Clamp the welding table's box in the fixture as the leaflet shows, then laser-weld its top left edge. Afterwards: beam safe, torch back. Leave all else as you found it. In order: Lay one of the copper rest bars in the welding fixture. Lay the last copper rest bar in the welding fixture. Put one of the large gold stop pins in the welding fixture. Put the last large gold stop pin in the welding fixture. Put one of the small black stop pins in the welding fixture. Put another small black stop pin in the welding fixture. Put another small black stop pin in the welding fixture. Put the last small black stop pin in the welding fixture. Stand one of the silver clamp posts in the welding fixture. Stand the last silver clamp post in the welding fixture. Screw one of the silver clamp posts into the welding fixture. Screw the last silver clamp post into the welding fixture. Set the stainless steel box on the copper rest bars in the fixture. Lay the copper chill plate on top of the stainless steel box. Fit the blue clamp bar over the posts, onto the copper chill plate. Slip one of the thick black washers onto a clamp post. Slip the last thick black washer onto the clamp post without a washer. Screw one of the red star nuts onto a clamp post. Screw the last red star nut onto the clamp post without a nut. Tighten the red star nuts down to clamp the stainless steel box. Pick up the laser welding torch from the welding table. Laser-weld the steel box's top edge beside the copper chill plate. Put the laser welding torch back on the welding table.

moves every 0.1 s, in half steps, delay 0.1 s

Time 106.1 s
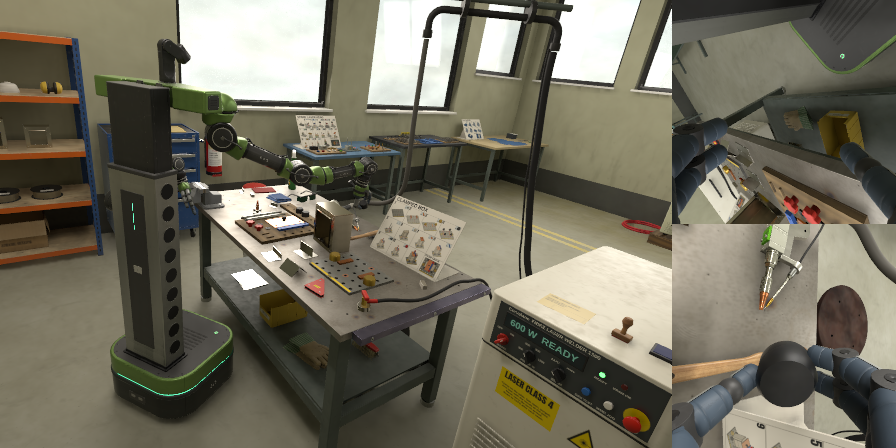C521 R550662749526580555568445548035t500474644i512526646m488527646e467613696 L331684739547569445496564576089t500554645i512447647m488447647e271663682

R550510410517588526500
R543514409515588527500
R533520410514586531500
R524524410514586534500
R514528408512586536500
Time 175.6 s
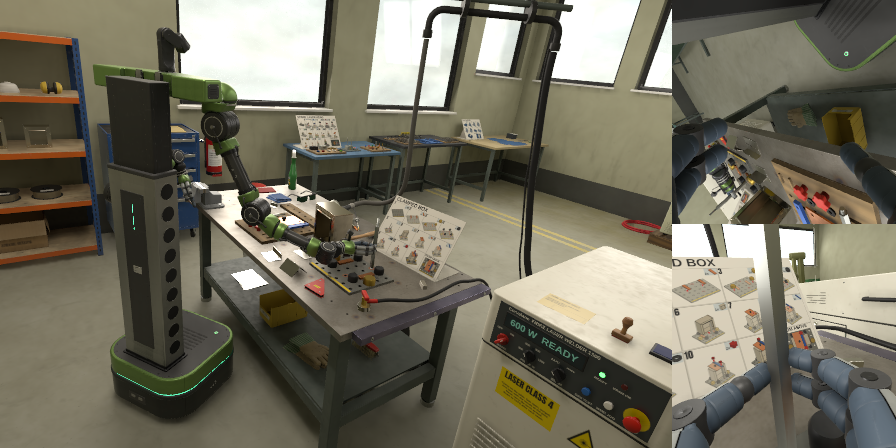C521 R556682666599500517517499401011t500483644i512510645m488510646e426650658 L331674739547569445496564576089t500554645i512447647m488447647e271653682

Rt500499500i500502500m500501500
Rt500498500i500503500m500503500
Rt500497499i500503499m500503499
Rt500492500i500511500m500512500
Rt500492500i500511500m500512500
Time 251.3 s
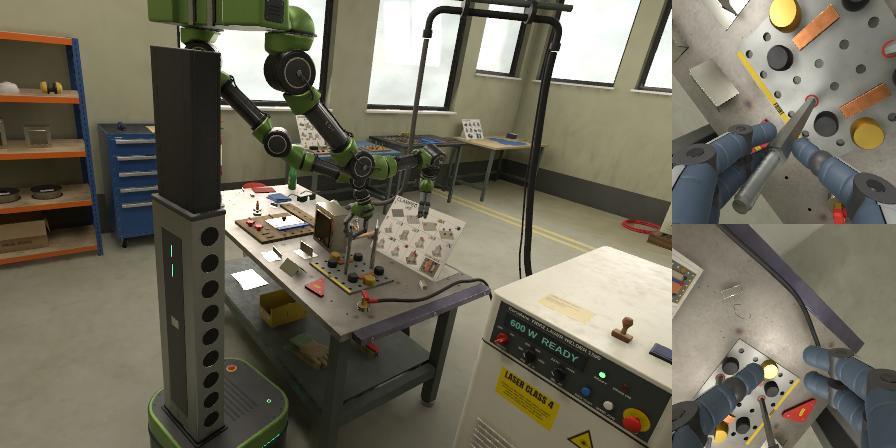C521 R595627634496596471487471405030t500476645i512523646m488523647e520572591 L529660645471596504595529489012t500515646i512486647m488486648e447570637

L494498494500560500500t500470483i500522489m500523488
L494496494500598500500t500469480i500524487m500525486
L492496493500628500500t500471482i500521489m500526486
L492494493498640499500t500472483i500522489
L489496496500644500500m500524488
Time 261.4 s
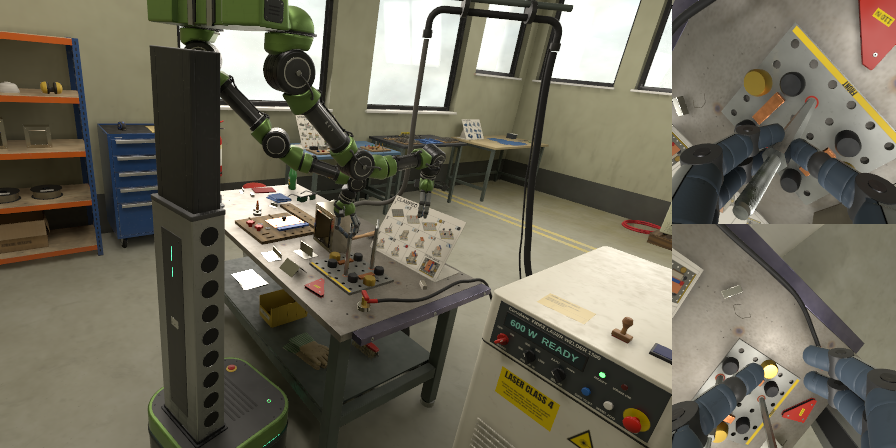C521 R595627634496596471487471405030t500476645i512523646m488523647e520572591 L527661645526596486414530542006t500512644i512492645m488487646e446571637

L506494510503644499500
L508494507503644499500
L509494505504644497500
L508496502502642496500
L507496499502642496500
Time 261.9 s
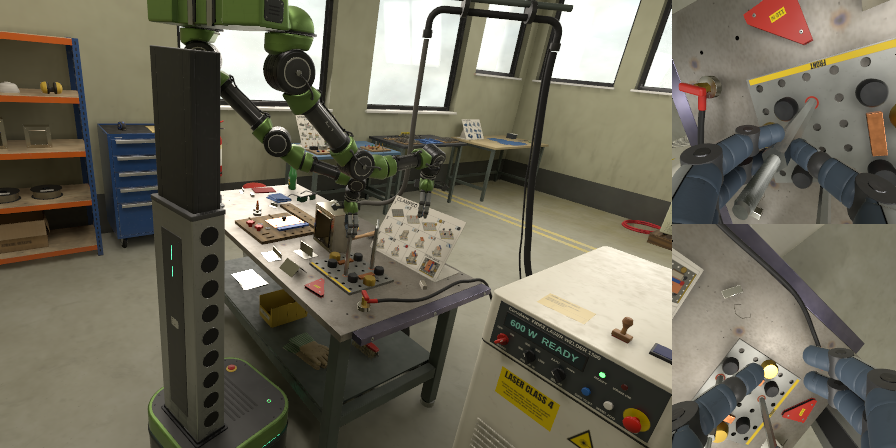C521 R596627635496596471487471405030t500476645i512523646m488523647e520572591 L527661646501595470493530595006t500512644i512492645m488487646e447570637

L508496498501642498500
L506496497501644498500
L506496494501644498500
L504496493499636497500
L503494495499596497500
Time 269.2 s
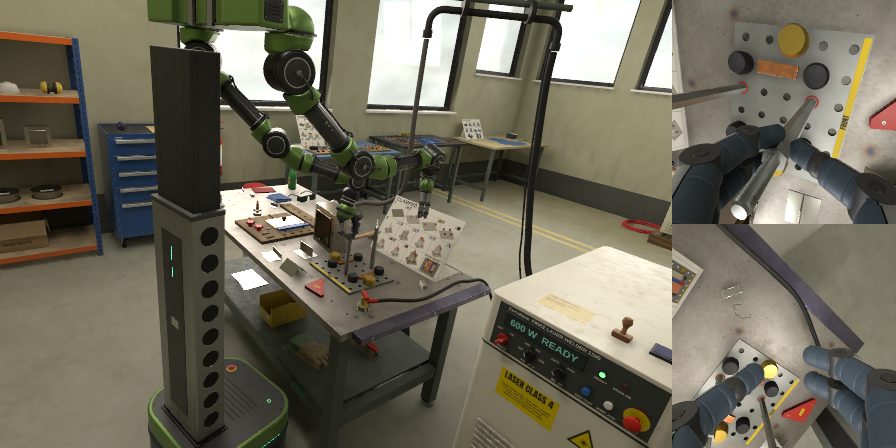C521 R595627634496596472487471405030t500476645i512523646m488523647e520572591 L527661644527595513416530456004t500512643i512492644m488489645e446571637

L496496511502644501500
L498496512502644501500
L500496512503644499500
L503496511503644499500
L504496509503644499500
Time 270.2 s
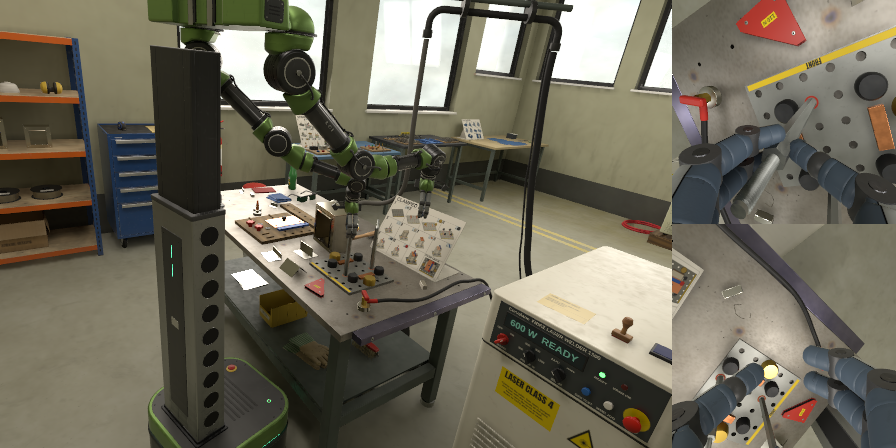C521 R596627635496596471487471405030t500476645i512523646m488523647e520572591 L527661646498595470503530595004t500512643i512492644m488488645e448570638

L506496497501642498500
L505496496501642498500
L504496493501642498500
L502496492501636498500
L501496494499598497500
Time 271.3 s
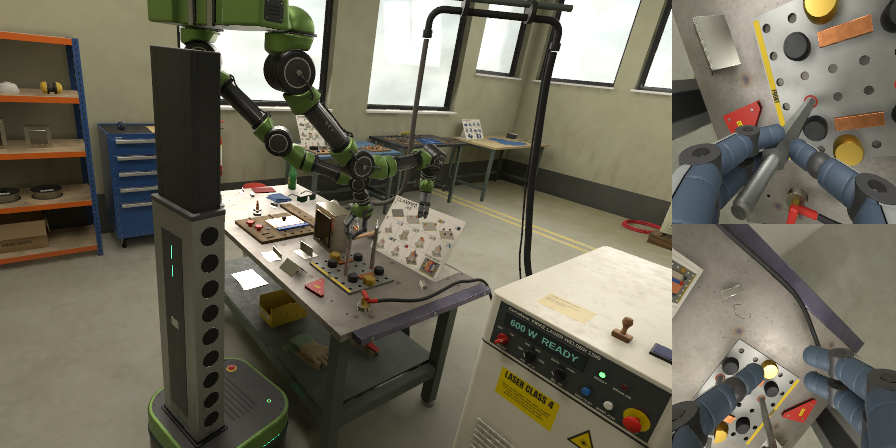C521 R596627634496596471487471405030t500476645i512523646m488523647e520572591 L529661646472596492592529526005t500512643i512492645m488488646e448569637

Lt500501500i500499500m500499500
L496496500500496500500t500502500i500498500m500498500
L496496500500490500500t500503500i500497500m500498500
L496496500500476500500t500504500i500496500m500497500
L493496501500440500500t500507501i500490501m500495500
L492496502500400500500t500505501i500488501m500494500
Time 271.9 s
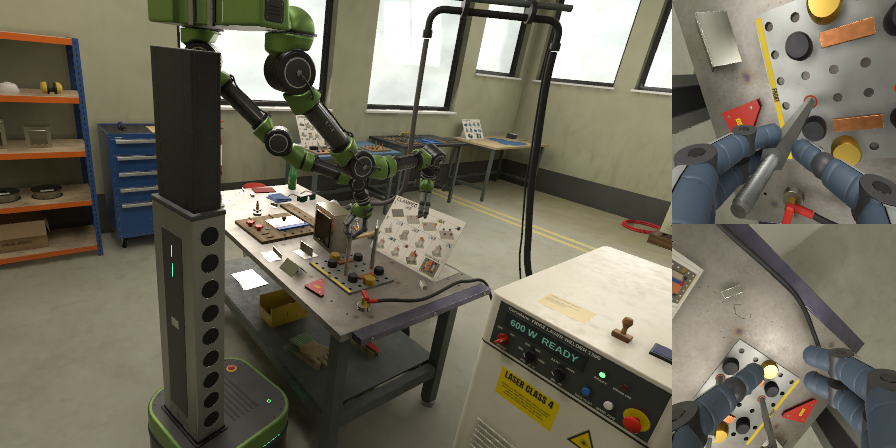C521 R596627635496596471487471405030t500476645i512523646m488523647e520572591 L529661646473596490589529534014t500516644i512488645m488483646e448569637

L489498503500370500500t500504501i500488501
L490498506501360498500t500502501i500495501m500498500
L488498505501358498500i500500501
L489498503501356498500i500502500
L487498502500356500500i500502500
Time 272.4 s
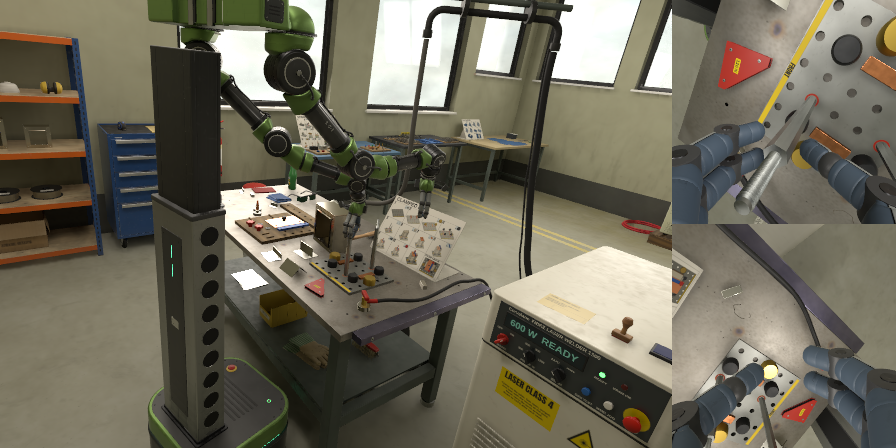C521 R596627634496596471487471405030t500476645i512523646m488523647e520572591 L528661646492596472527529592027t500522645i512477647m488479646e447571637

L488498500500356500500
L488498498499356502500i500501500
L489496496499356502500
L489496494499358502500
L492496493500358500500
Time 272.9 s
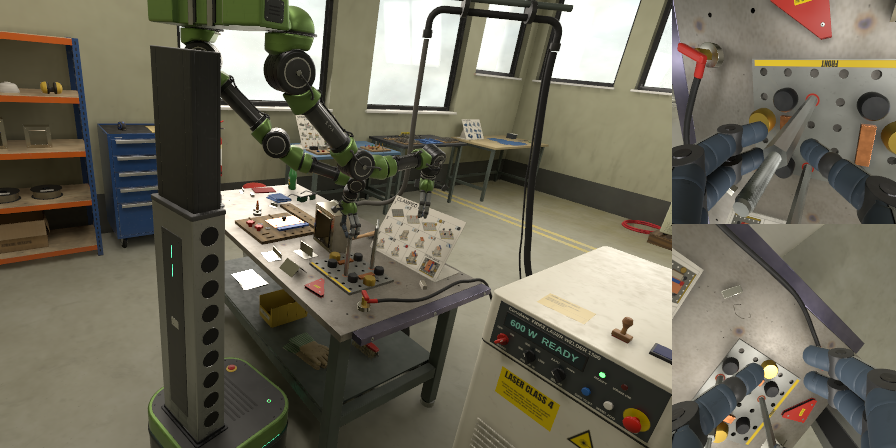C521 R596627634496596471487471405030t500476645i512523646m488523647e520572591 L527661646521595479434530569026t500522645i512479647m488479646e446571637

L492498493500358500500
L495498493500358500500
L497496494499358502500
L498496495497356501500
L498496495498356499500
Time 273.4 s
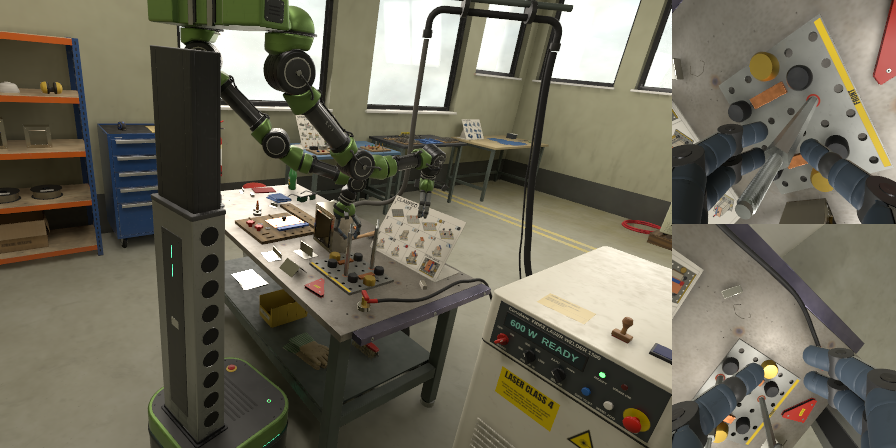C521 R595627634496596471487471405030t500476645i512523646m488523647e520572591 L527661645529595507407530479026t500522645i512479647m488479646e447570637

L498498495498356499500
L500498496498358499500
L500498496498356499500
L501498498498356499500
L503498499498356499500
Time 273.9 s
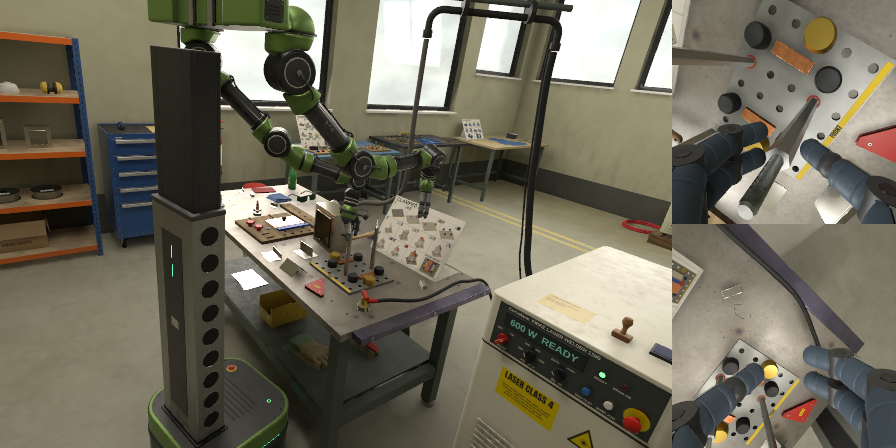C521 R596627634496596471487471405030t500476645i512523646m488523647e520572591 L528661644509595529472530409026t500522645i512479647m488479646e447570637

L502498501498358499500
L502498501498358499500
L501496503499358497500
L503496504499358497500
L500496504501356498500
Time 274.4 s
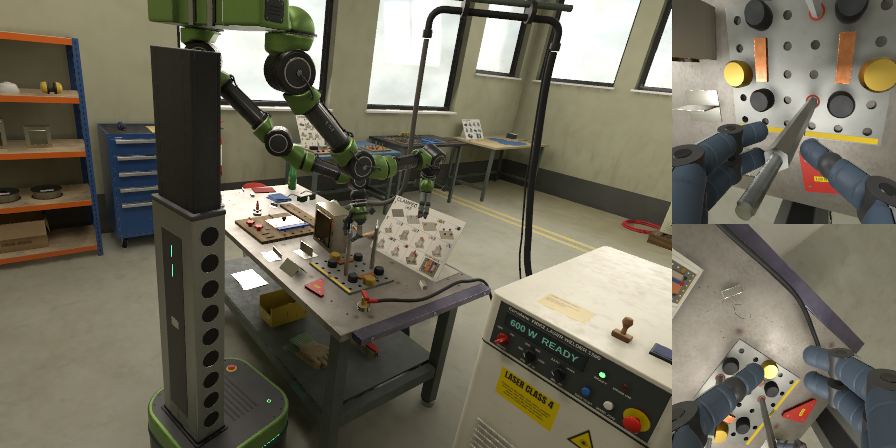C521 R596627634496596471487471405030t500476645i512523646m488523647e520572591 L528661645480595522564530430026t500522645i512479647m488479646e448569637

L500498504499364497500
L499498502499402497500
hold
hold
hold
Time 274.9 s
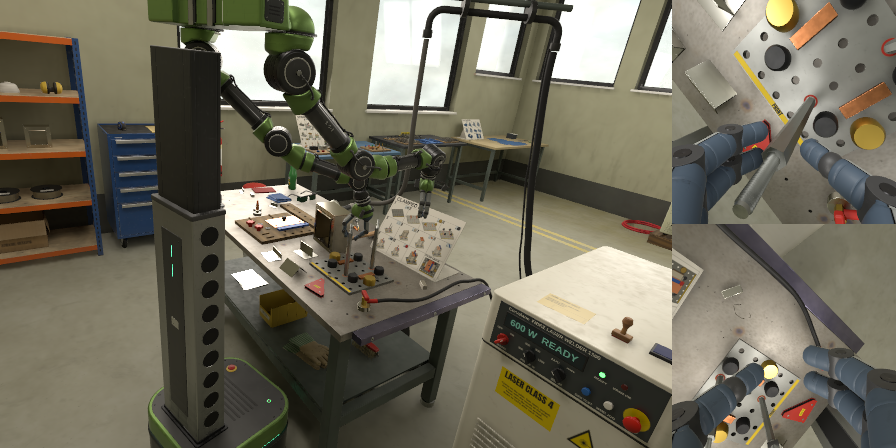C521 R596627634496596471487471405030t500476645i512523646m488523647e520572591 L529661645471596503595529491026t500522645i512479647m488479646e448570637

hold
L496496500
hold
hold
L495496502
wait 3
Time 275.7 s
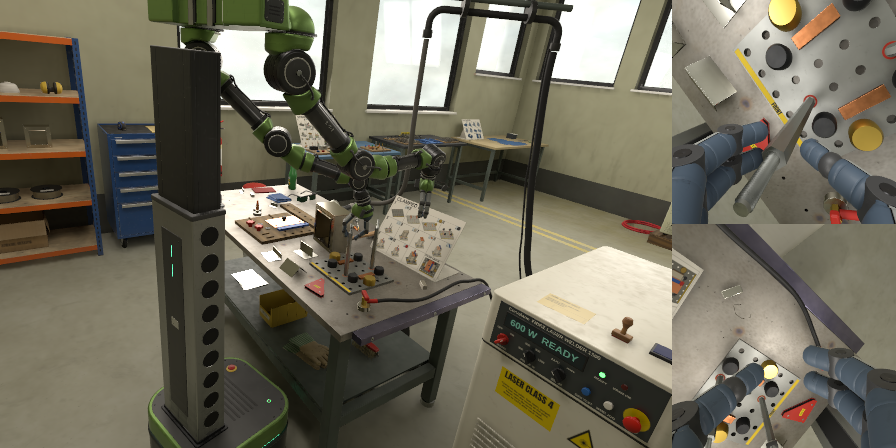C521 R596627634496596471487471405030t500476645i512523646m488523647e520572591 L529661645471596503595529491026t500522645i512479647m488479646e447570637

Lt500496500i500504500m500503500
L496498500500502500500i500505500m500504500
Lt500495500i500505500m500504500
Lt500495500i500505500m500504500
L496496498500502500500t500495500i500505500m500504500
L496496498500504500500t500495500i500505500m500504500
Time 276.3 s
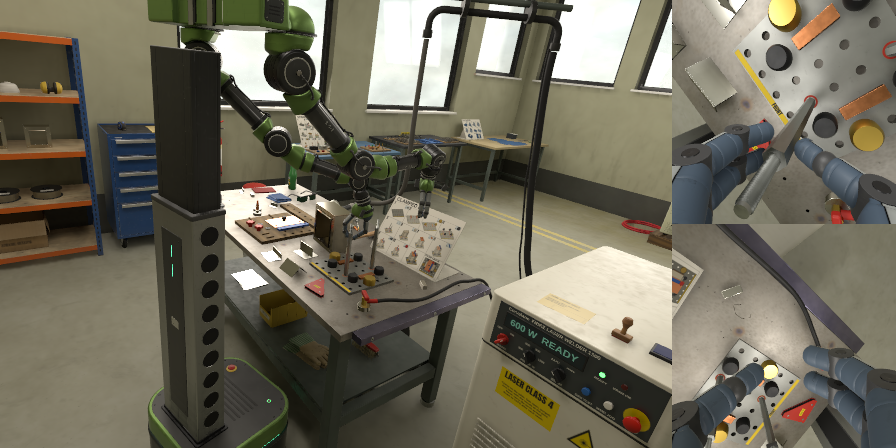C521 R596627634496596471487471405030t500476645i512523646m488523647e520572591 L529661645471596503595529491014t500515645i512485647m488483646e448570637

L495496497500510500500t500501500i500505500m500499500
L495498497500524500500t500501500i500505500m500499500
L493498496500560500500t500493497i500504498m500505498
L492498493500600500500t500480491i500512494m500515495
L492498493500628500500t500479490i500514493m500516494
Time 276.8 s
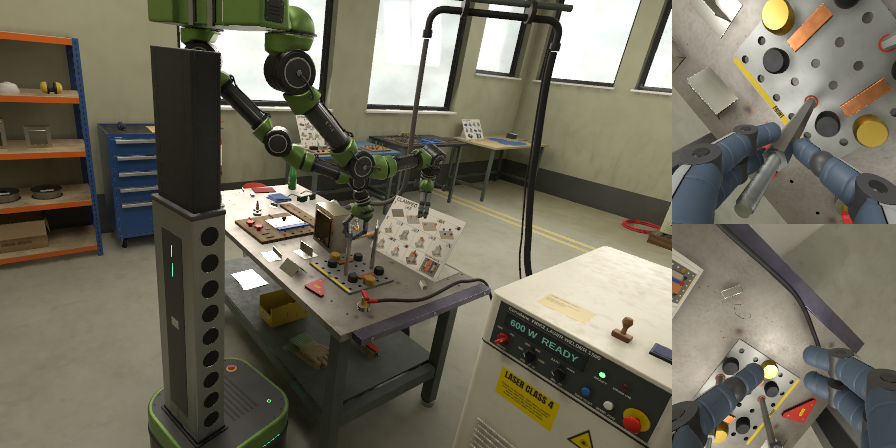C521 R596627635496596471487471405030t500476645i512523646m488523647e520572591 L529661645472596509591529471010t500514645i512489647m488485646e448570637

L490498492500640500500t500478489i500514493m500515494
L487496495500642500500t500475487i500516492m500518492
L486496497500644500500t500473485i500518491m500520491
L485496499499644502500t500471483i500519490m500523489
L483496502499644502500t500470482i500513494m500525488
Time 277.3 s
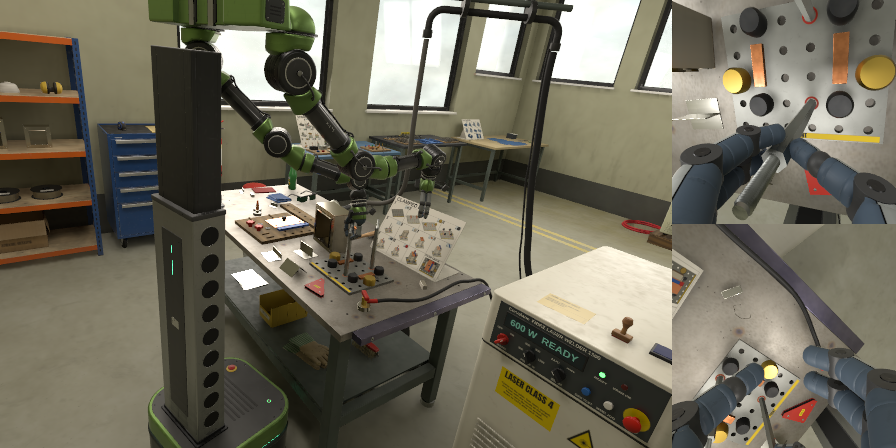C521 R596627634496596472487471405030t500476645i512523646m488523647e520572591 L529661644493595529525530408002t500512644i512500642m488486646e447570637

L484496505499642502500t500470481i500504499m500526487
L485496507502642501500i500502500
L485496510502642501500
L489496512502644501500
L490496515502644501500
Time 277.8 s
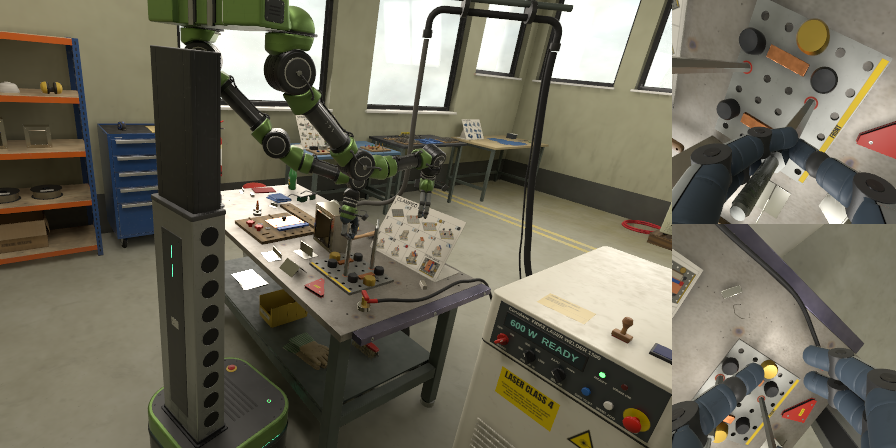C521 R595627634496596472487471405030t500476645i512523646m488523647e520572591 L527661644522595521433530432000t500511644i512501642m488486646e446571637

L493496517502642501500m500527486
L496496516502642501500
L499494515504642502500
L501494514503642499500t500471482i500502500
L504494514503644499500
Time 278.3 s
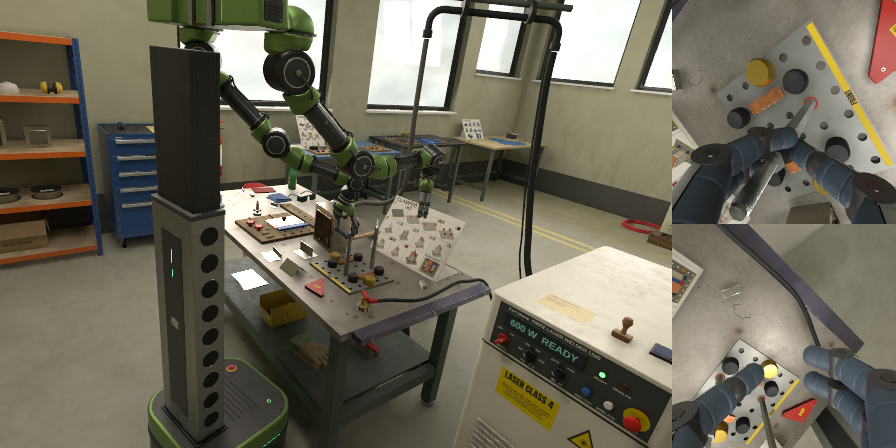C521 R595627634496596472487471405030t500476645i512523646m488523647e520572591 L526662645528596492407529523000t500511644i512501642m488485646e447571637

L507496513503644499500i500501500m500528485
L508494511504644497500
L510494508504644497500
L511494506502644496500
L511494501501644498500
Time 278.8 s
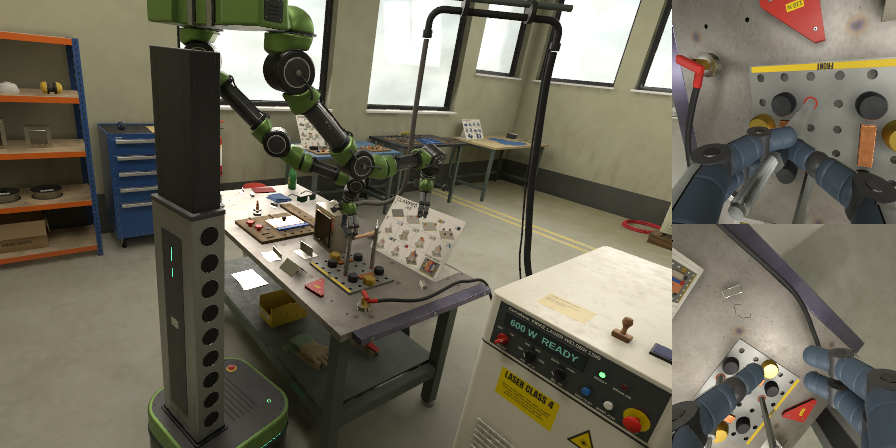C521 R595627635496596471487471405030t500476645i512523646m488523647e520572591 L527662646508595471473530592000t500510644i512501642m488485646e447570638

L510494499501642498500i500501500m500529484
L509494496502642496500
L508494493502644496500
L505496491502644496500i500500501m500530484
L503496490501636498500
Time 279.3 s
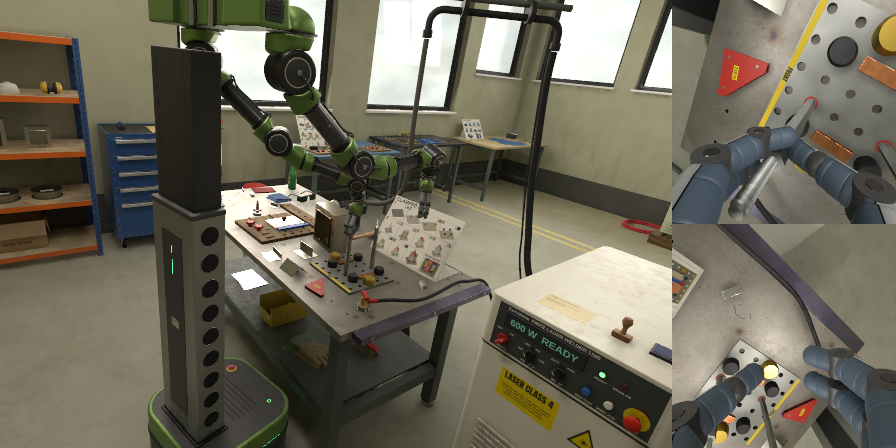C521 R596627635496596471487471405030t500476645i512523646m488523647e520572591 L528662646479595479565530570000t500510644i512501642m488485646e448569638

L500496491499596497500
L498496495499552497500
hold
hold
Li500499501m500530483
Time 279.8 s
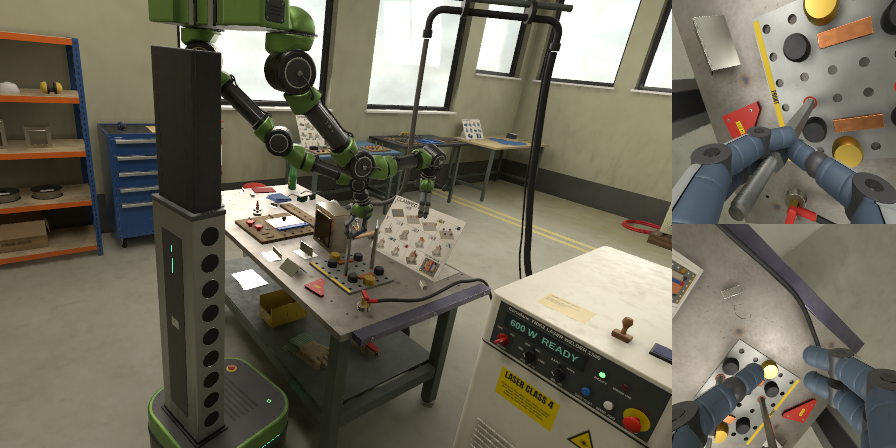C521 R596627634496596471487471405030t500476645i512523646m488523647e520572590 L529662646472596492592529526000t500510644i512501642m488485646e448569638

hold
Lt500485493m500517493
Lt500501500i500501500m500501500
L493494496500498500500t500502500i500499500m500499500
L495496497500496500500t500502500i500497500m500498500
L496496495500492500500t500502500i500495501m500497500
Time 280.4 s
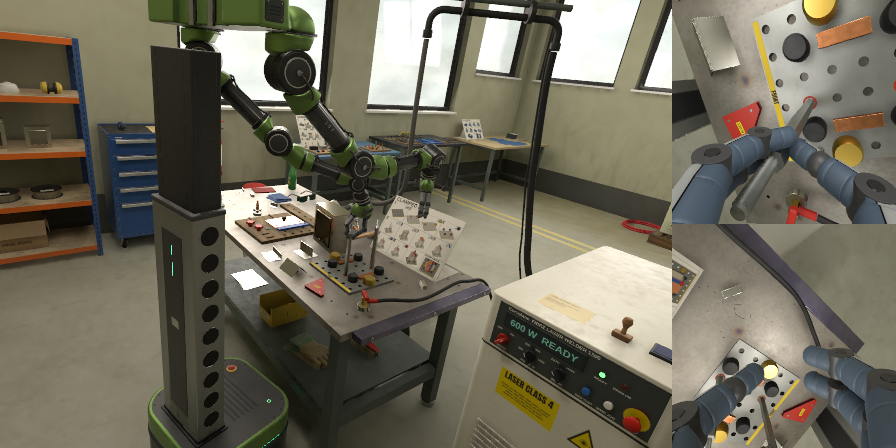C521 R595627635496596471487471405030t500476645i512523646m488523647e520572591 L529662646472596492592529527004t500513644i512501642m488483647e448569638

L497496496500486500500t500507500i500484503m500493500
L495496497500458500500t500509501i500477504
L493496501500416500500t500507501i500474504m500497500
L490498501501378498500t500503501i500478503m500501500
L490498506501358498500i500491501
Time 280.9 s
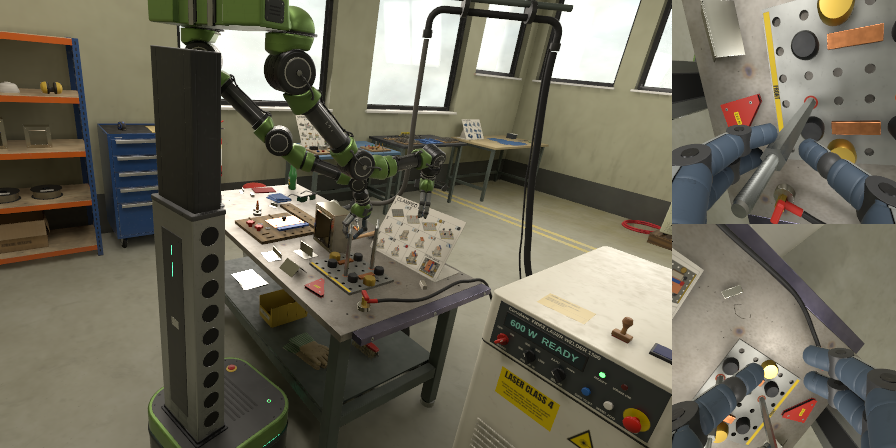C521 R596627634496596471487471405030t500476645i512523646m488523647e520572591 L528661646475595484580530552027t500522645i512478646m488477647e448569638

L490498506501352498500i500502500
L490496506501350498500i500507500
L489496503500350500500
L488496500500350500500
L489496499500352500500
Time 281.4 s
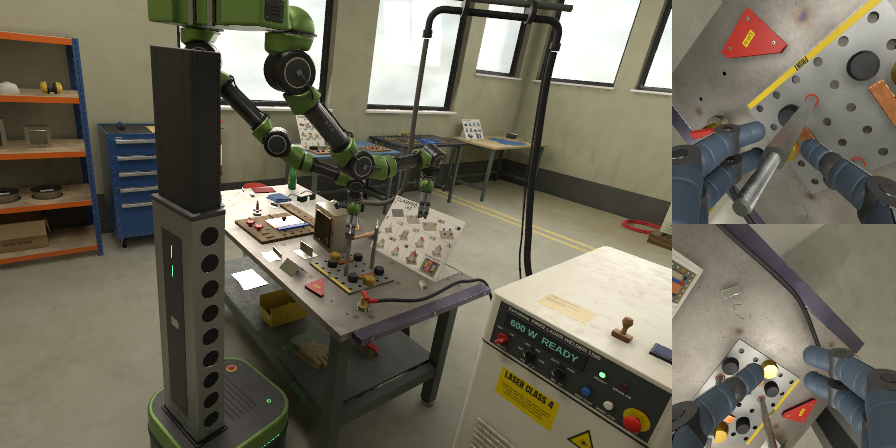C521 R596627635496596471487471405030t500476645i512523646m488523647e520572591 L528661646503595470493530595027t500522646i512478646m488479646e447571638

L489498496502352501500
L489498494502352501500
L490498492499352502500
L492496493499352502500
L492496493497352501500
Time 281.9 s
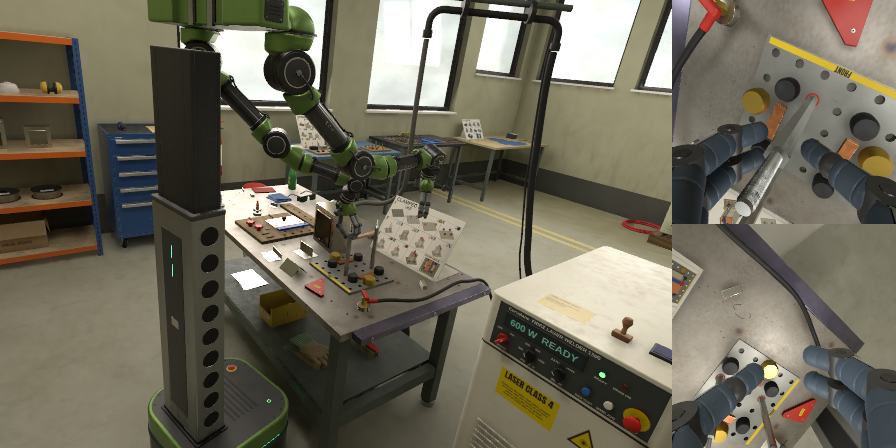C521 R596627634496596471487471405030t500476645i512523646m488523647e520572591 L527662645528595489413530538026t500522646i512479646m488479646e447571637

L494496494500350500500
L497498494498350499500
L497498494500376500500
L496498495497424501500
hold
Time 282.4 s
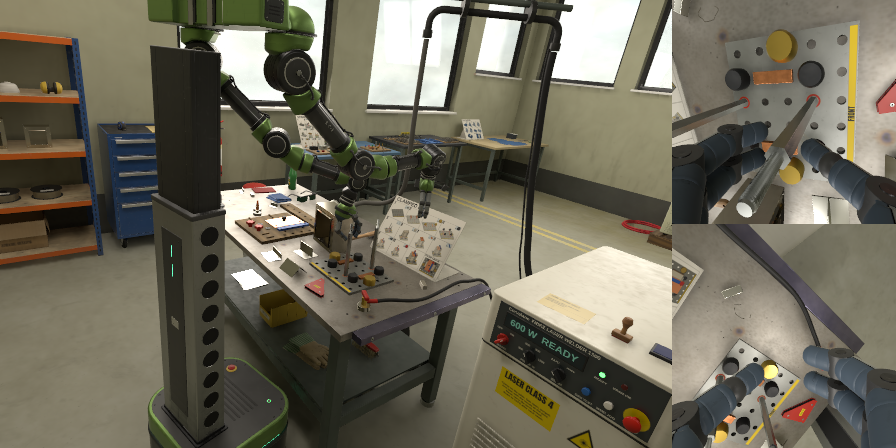C521 R596627634496596471487471405030t500476645i512523646m488523647e520572591 L527661645524595517422530446026t500522646i512479646m488479646e447570637

L495498502498492499500
hold
hold
hold
Lt500496500i500503500m500504500
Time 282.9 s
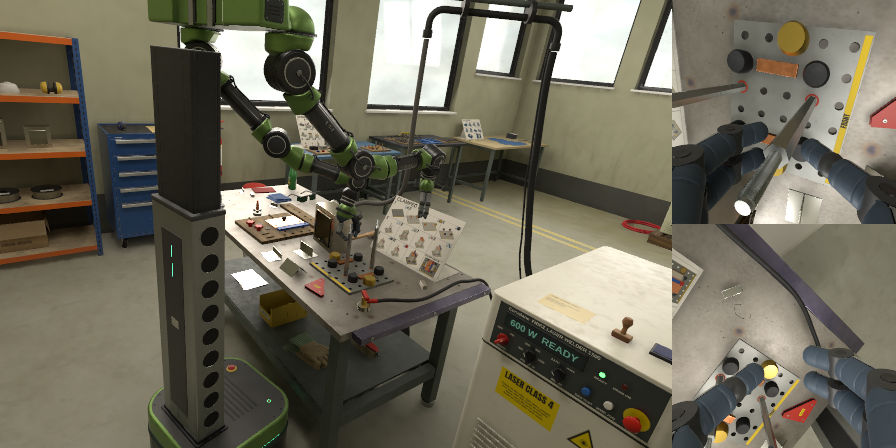C521 R596627635496596471487471405030t500476645i512523646m488523647e520572591 L527662645523596518426529440026t500522646i512479646m488479646e447571637

Lt500495500i500504500m500505500
L498496499500502500500t500495500i500504500m500505500
L497496501500504500500t500495500i500504500m500505500
Lt500495500i500504500m500505500
L496498500500504500500t500500499i500504500m500505500
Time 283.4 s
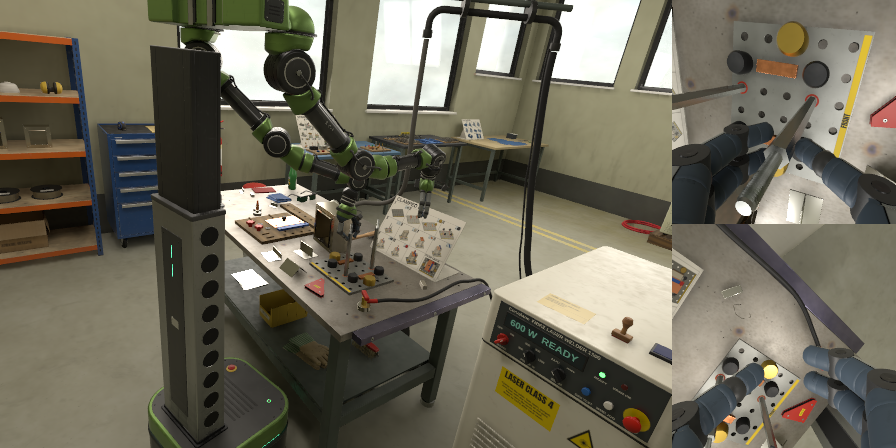C521 R596627634496596471487471405030t500476645i512523646m488523647e520572591 L527661645523596518425529441015t500517646i512484646m488486647e447570637

L496498500501510498500t500501499i500504500m500505500
L496498500501522498500i500504500m500501500
L494498503500560500500i500505500m500499500
L493498505500600500500i500501500m500501500
L493498508502630501500t500488495i500508496m500511496
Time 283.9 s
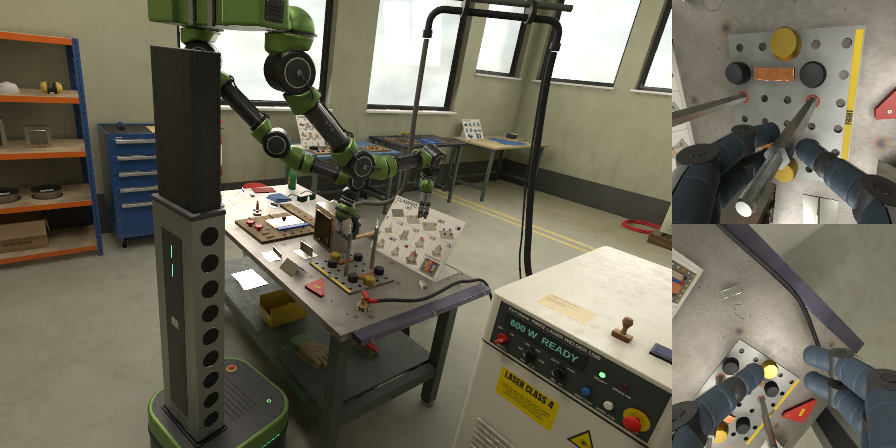C521 R596627634496596471487471405030t500476645i512523646m488523647e520572591 L527661645528595511411530465014t500518645i512488647m488487647e447571637

L493498508502640501500t500476488i500518491m500520491
L494496506502642501500t500470483i500526486m500524487
L497496505502644501500t500473485m500520489
L499494506502644501500i500525486m500520489
L502494505502644501500
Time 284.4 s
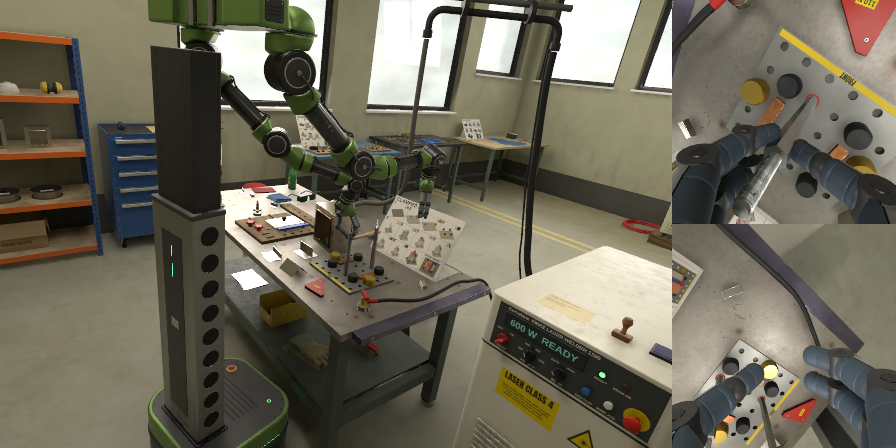C521 R596627634496596471487471405030t500476645i512523646m488523647e520572591 L527662646524595482424530558004t500513643i512489646m488493645e447570637

L502494505502644501500
L503494504501644498500t500475486
L501494503501644498500
L502494501501644498500
L503494499501644498500
